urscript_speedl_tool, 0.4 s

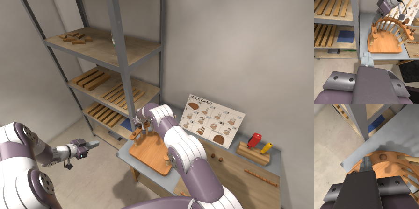R -125 780 626, -20 90 39, 89 0 46, 0. L -340 704 423, 53 57 63, 75 3 -66, 0. Base. Camera 1778, 0 69 73, 100 0 0

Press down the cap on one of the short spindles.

speedl(in_tool([0.026, 0.012, -0.037, -0.04, 0.01, 0.09]), a=5) # right
rq_move(255) # right
speedl(in_tool([0.000, -0.002, 0.002, 0.00, 0.00, 0.00]), a=5) # left
rq_move(254) # left
set_base([0.000, 0.000, 0.000])
